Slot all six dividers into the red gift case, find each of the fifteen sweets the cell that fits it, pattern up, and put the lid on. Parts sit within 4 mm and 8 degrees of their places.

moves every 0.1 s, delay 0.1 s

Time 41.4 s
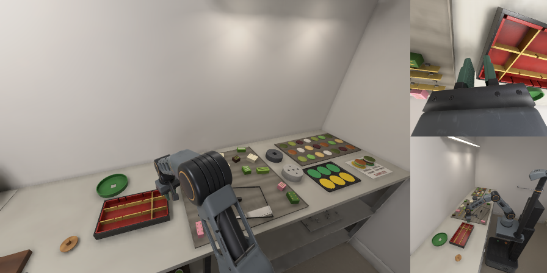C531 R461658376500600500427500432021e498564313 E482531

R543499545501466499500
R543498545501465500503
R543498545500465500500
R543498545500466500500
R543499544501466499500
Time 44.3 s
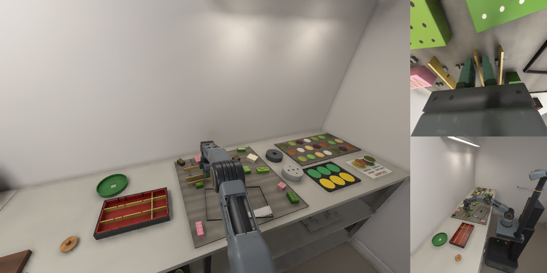C531 R505669419500600500529500404017e516591340 E482531

hold
hold
hold
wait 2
R500492500
R500483499
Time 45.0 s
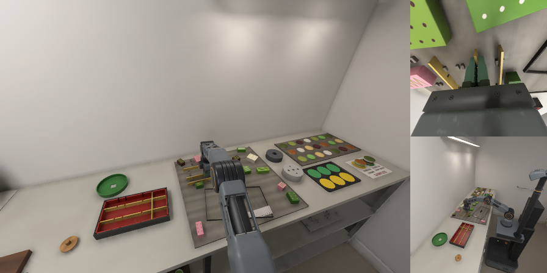C531 R505669419500600500529500404002e516591340 E482531

R497473497
R492469493500502500500
R479475481500510500500
R466485468500519500500
R457494460500526501500
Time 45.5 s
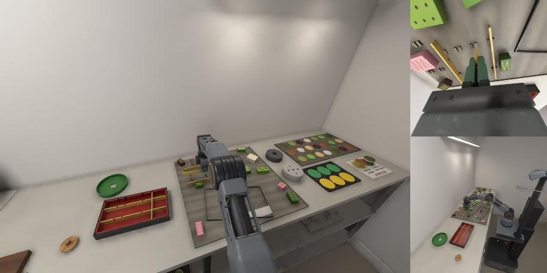C531 R499656414500600500519500402002e515582335 E482531

R454498458499529501500
R453500458499530501500
R453500458500531501500
R453500457500531502500
R454500457500531502500
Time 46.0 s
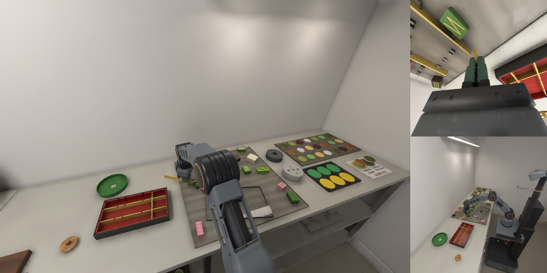C531 R474655393499600501468501405002e506569323 E482531

R453500458500531501500
R453499458500531501500
R453500458500531501500
R454500457500531502500
R455500458500531501500
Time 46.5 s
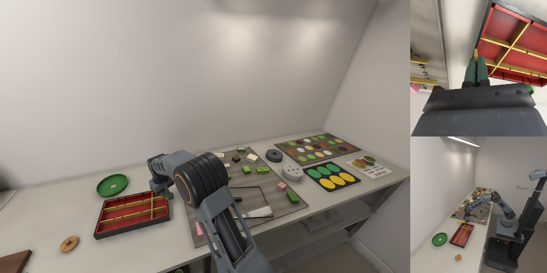C531 R449655372499600503423501436002e496564312 E482531

R457500460500529501500
R463503467500524501500
R471506475500518501500
R483510485500510501500
R492511492
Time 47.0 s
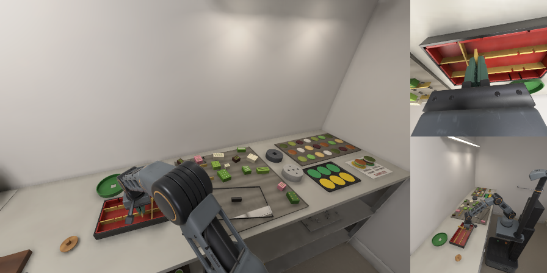C531 R430657355499600505404500474002e487564304 E482531

R497508497
hold
hold
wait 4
R501502500
R501505500
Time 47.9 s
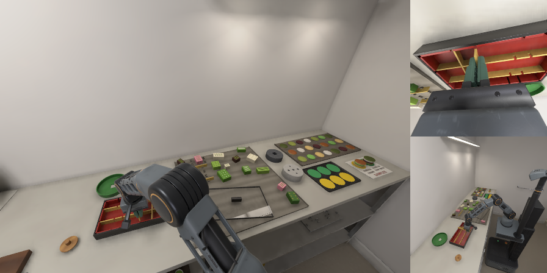C531 R429660354499600505403500475002e485566304 E482531

R501506500
R501506500
hold
R500502499499500499500
R500501499497500499500
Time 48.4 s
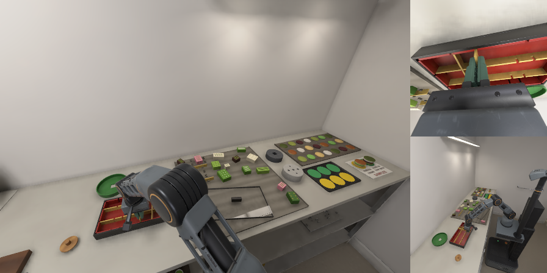C531 R429662353499600505403500475002e484567304 E482531

R500502500496500499500
R500504501
R500506501
R500507500
R500507500
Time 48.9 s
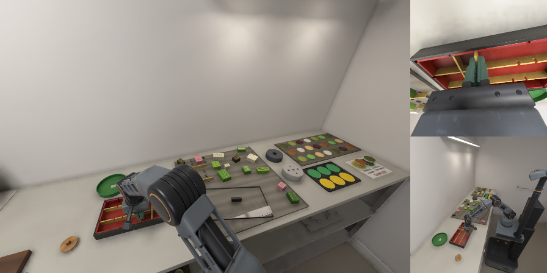C531 R429664353500600501403500475002e483568306 E482531

R500507500
R500508500
R500508500
R500508500
R500505501
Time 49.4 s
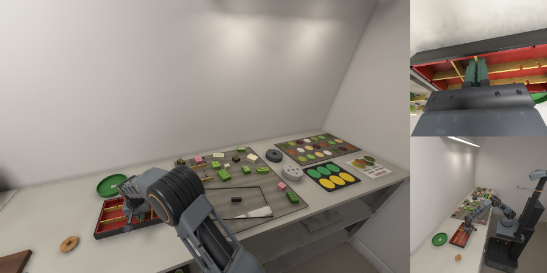C531 R429668353500600501403500475002e482570307 E482531

hold
R500501500500500500500
hold
hold
R500501500500500500510
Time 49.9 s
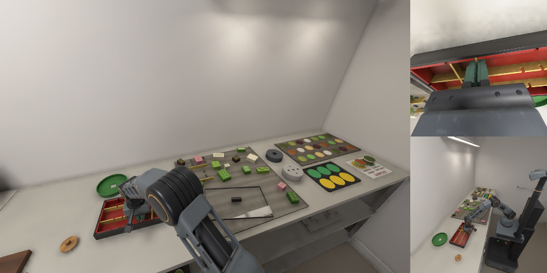C531 R429669353500600500403500475002e482571307 E482531

hold
hold
hold
hold
hold
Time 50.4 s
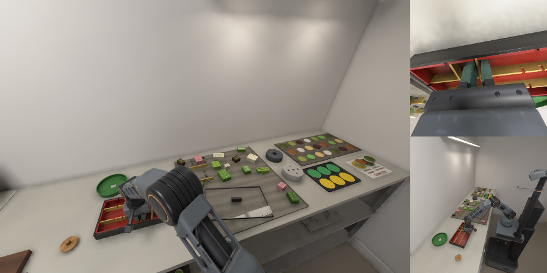C531 R429669353500600500403500475012e482571307 E482531

hold
hold
hold
hold
hold
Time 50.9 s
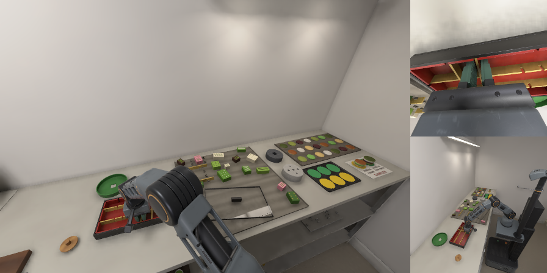C531 R429669353500600500403500475012e482571307 E482531

hold
hold
R500492500
R501483501
R506475505500502500500
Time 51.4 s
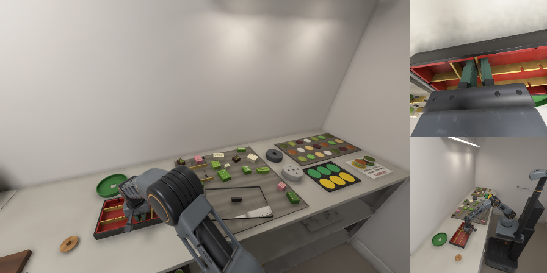C531 R429667353500600500403500475012e482570307 E482531

R513474511499505501500
R525480522496517505500
R536489533493529508500
R543495540492536509500
R544495541491537509500
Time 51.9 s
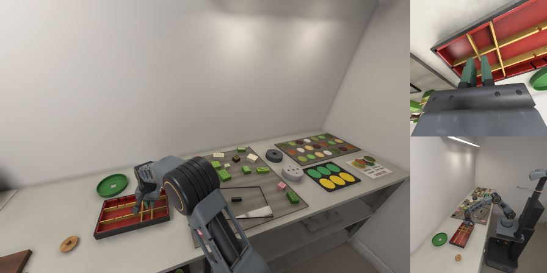C531 R441657364491599495400492504012e491565309 E482531

R544495541490536509500
R544495542489534509504
R544496541488534508500
R544495541487534507513
R544495540485534506500
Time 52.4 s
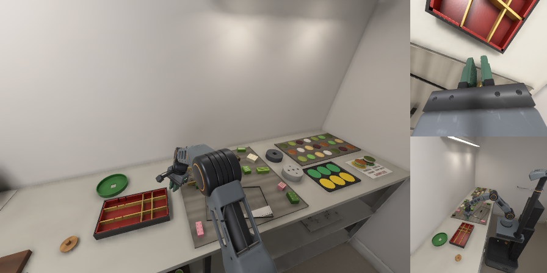C531 R464655384470595488425484565012e505566319 E482531

R542495539483534506519
R536497534485530506500
R530500528488523505500
R520504519493514503500
R511508511497506502500
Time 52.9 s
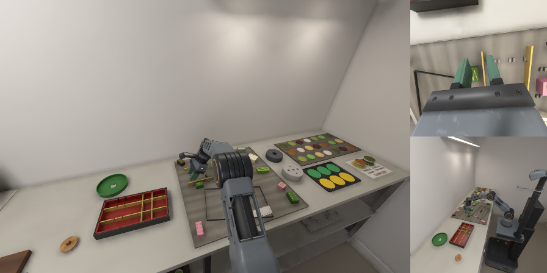C531 R484653401453587485469500595031e517575331 E482531

R504506504
hold
hold
hold
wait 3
R495505499500500500492
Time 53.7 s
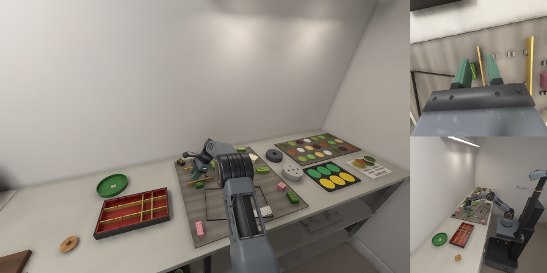C531 R486655403452586485471500596031e519578333 E482531

R491510498500500500482
R487513497
R488513497500500500481
R492514498
R496514499
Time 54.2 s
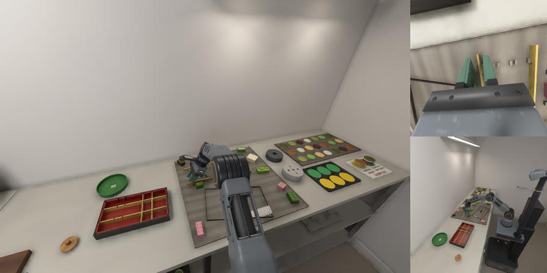C531 R481661402452586485471500596015e517579334 E482531

R499512500
R500509500
R500506500
hold
hold
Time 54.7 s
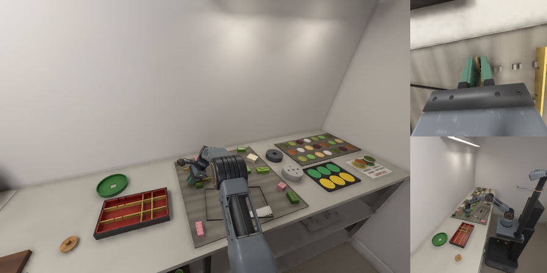C531 R480666402452586485471500596012e516582335 E482531

R500499500500500500487
hold
hold
hold
hold
hold
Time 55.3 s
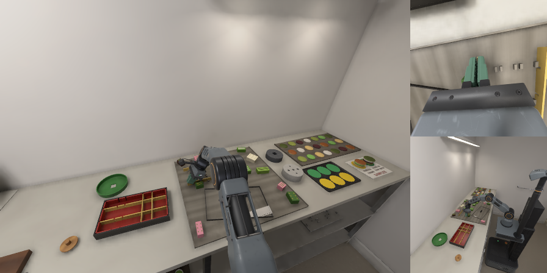C531 R480666402452586485471501596002e516582335 E482531

hold
hold
hold
hold
hold
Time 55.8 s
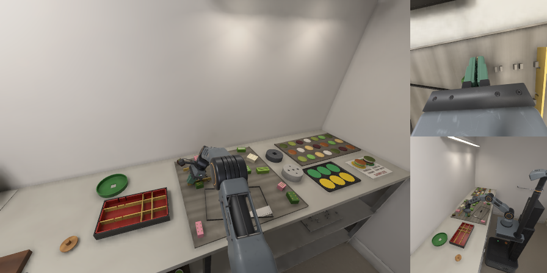C531 R480666402452586485471501596002e516582335 E482531

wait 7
R500492501
R499483500
R495474497501499500500
R489472490501496500500
R475479478500487499500
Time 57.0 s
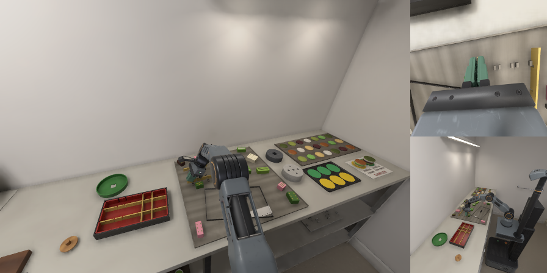C531 R479660401452586485471500596002e516579333 E482531

R462489466500477499500
R453497459500470499500
R452499458500468499500
R452499458500468500500
R452499458500468500500
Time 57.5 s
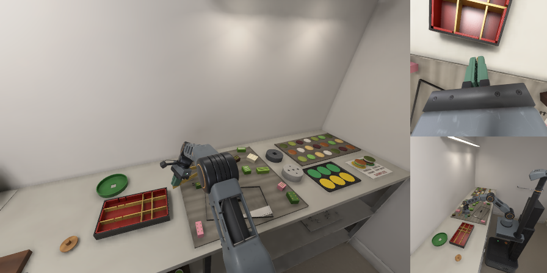C531 R460654385463587469436500577002e505575328 E482531

R453499458501468500500
R452499458501467500500
R453499459501467500500
R453499460500468499500
R454499460500469500500
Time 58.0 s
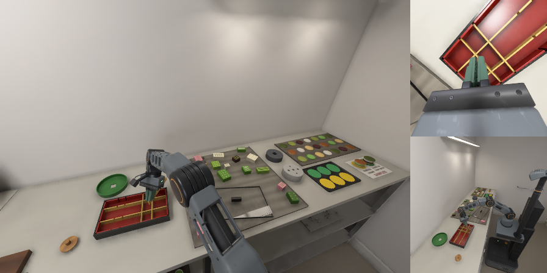C531 R435653364487588455404500528002e488580322 E482531

R455500462501470500500
R461502467501474500500
R469504474500479500500
R480508483500488501500
R489510491
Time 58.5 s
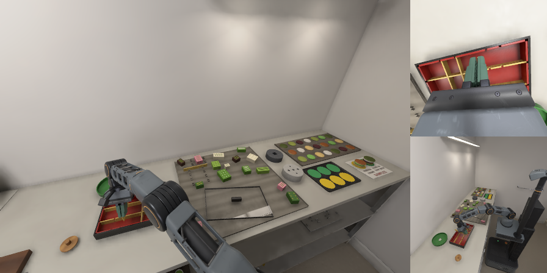C531 R413654347511588455402501479002e471594315 E482531

R496507497500500500500
hold
hold
hold
hold
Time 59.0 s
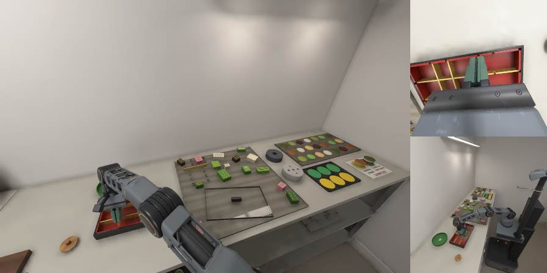C531 R410656345512589455403500475002e469597315 E482531

R500500500
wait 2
R501503500
R501506499
R501506500
R500505500
R501504499
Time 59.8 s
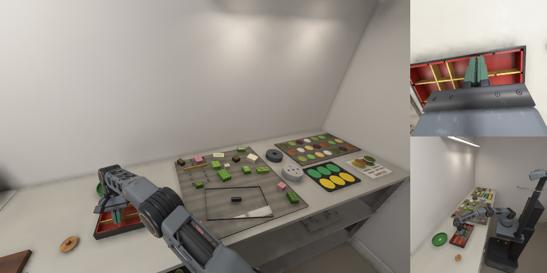C531 R410658345512589455403500475002e469597315 E482531

R501503498
R500502499498500500500
R500501501496500499500
R500503501
R500504501498500500500
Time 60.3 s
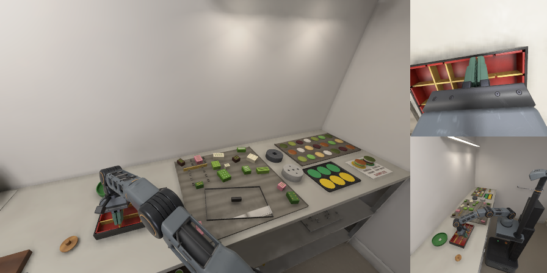C531 R411660344513587452403500475002e469599315 E482531

R500506500499500500500
R500507501
R500508500
R500508500
R500507500
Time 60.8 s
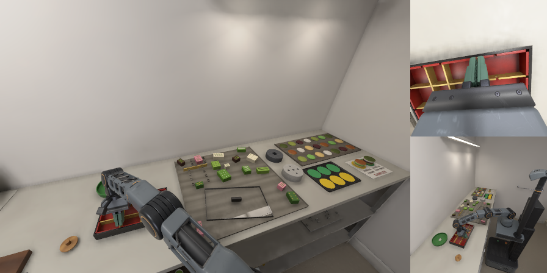C531 R411663345513586451403500475002e468603316 E482531

R500506500
R500504500
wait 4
R500500500500500500510
hold
hold
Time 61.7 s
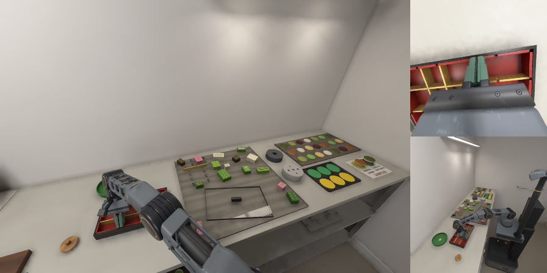C531 R410666345513586451403500475002e468604316 E482531

hold
hold
hold
hold
hold
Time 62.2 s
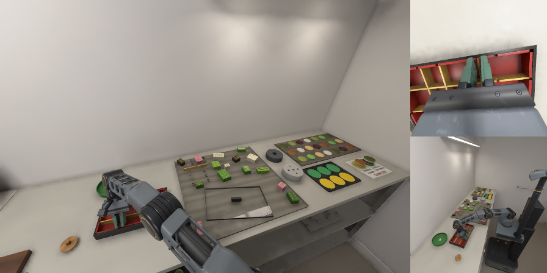C531 R410666345513586451403500475012e468604316 E482531

hold
hold
R500492500
R502484502501501500500
R510480513503504500500
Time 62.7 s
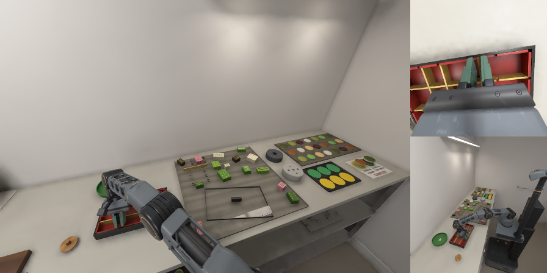C531 R411664345513586451403500475012e468604316 E482531

R521482526505509498500
R531489540509517496500
R537496548513523495500
R540499552515526494500
R541499553514526494500
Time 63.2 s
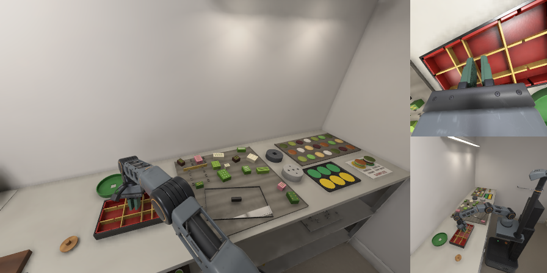C531 R424658362506592462400508502012e476592320 E482531

R540499552513525495500
R540499552513524497500
R540499552512524498500
R541499553512525499503
R541499553512525500500
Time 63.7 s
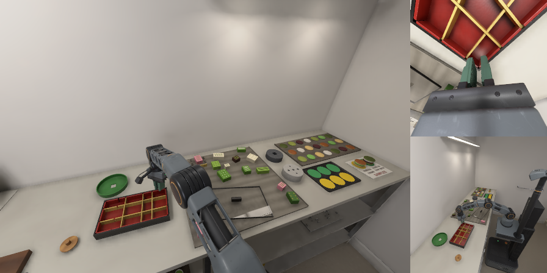C531 R446657388501598482413509548012e488586327 E482531

R540498552512525500508
R540498552511525501500
R540499553511526503515
R540499553511526504500
R539499551511525504504
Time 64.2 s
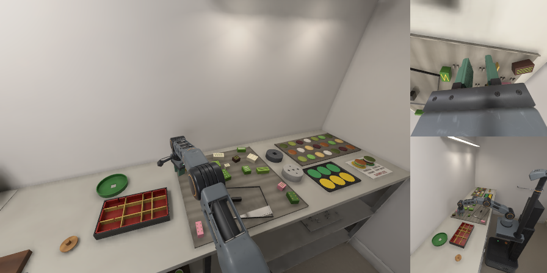C531 R468657415495600503443495582027e500590335 E482531

R534500544509522503500
R528502536508518502500
R518506524505511501500
R510509514
R504507506
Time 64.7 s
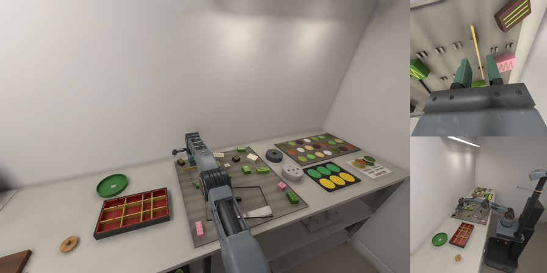C531 R483658433495598518472482594031e507602342 E482531

hold
hold
hold
hold
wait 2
R501505499500500500495
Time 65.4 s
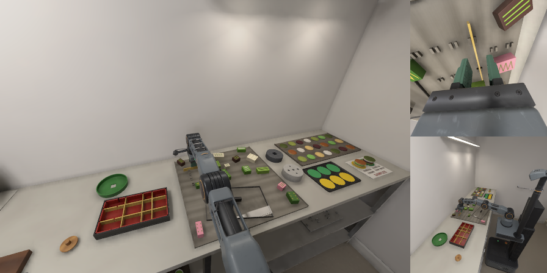C531 R484659434495598518471482594031e507606343 E482531

R502511498500500500490
R502514499
R501514500
R500514500500501500500
R500512501
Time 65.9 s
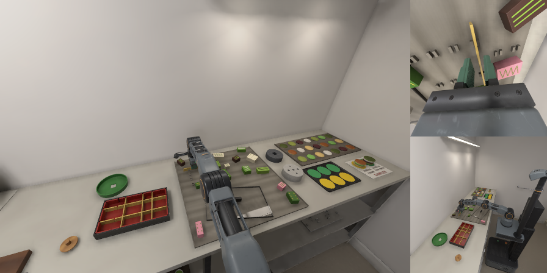C531 R484665433495598518471482594021e508606343 E482531

R500510501
R500508502
R500505501
hold
hold
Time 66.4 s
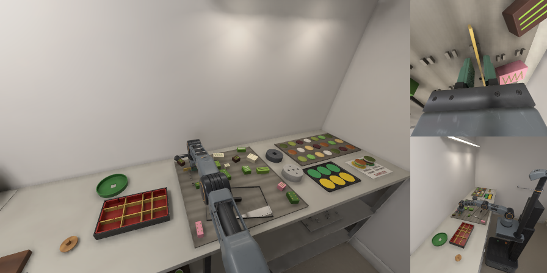C531 R484669434495598518472482594021e508609343 E482531

R499499500500500500478
hold
R500500500
hold
hold
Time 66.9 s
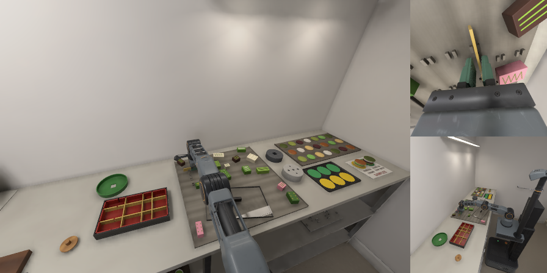C531 R484669434495598518472481594011e507609343 E482531

hold
hold
hold
R500491500
R500481500
R498469498
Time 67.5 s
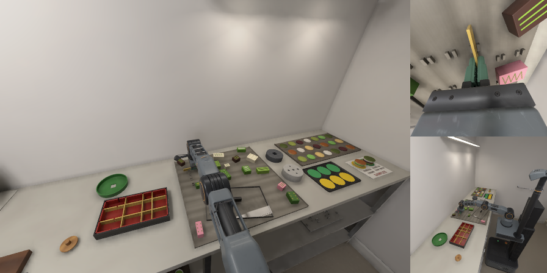C531 R484668434495598518472482594002e508609343 E482531

R495464496500498500500
R488462490500490500500
R482466484499479500500
R475479478499467499500
R471493475499457498500
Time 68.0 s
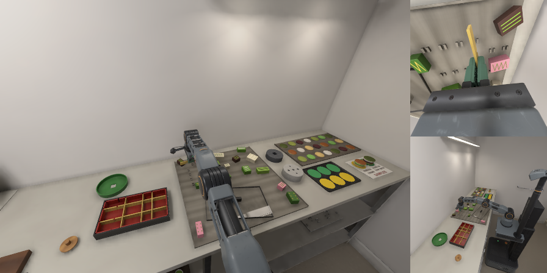C531 R480651430492598517459482589002e506598340 E482531

R470500473499453498500
R471500473499452498500
R471500473499452498500
R470500474500452498500
R471500474500451498500
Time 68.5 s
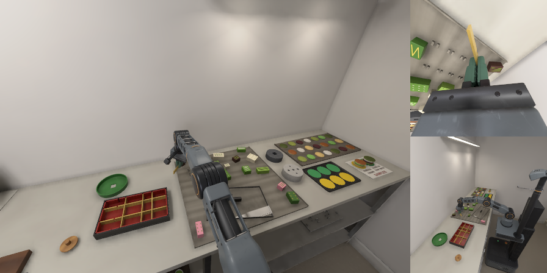C531 R464649417486599506406485531002e501590335 E482531

R472500473500451498500
R472500473501452498500
R472500474501452498500
R472500475502452499500
R472501475502452499500
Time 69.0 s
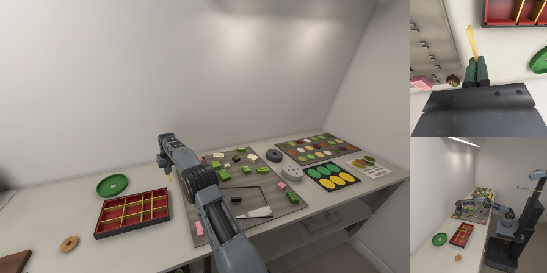C531 R449649404490599496415489448002e493590332 E482531

R472500474502452499500
R471499475502452500500
R471500475502452500500
R472500475502452500500
R472500475502451501500
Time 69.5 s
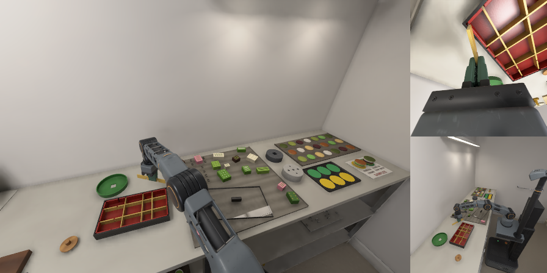C531 R434649391496600493484492402002e485590326 E482531

R472500475502452501500
R471500475502452501500
R471500475501452502500
R471500476501452502500
R471500476501452502500
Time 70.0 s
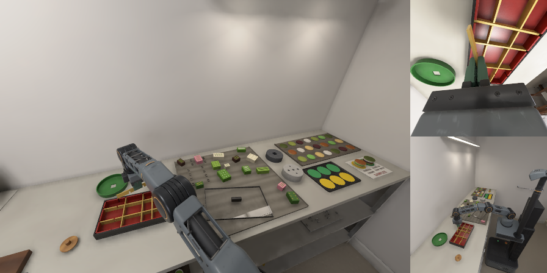C531 R418649379500600494565495424002e477592320 E482531

R471500475501451502500
R471500475500452502500
R473503476500455502500
R475508478499460502500
R482515485499474501500
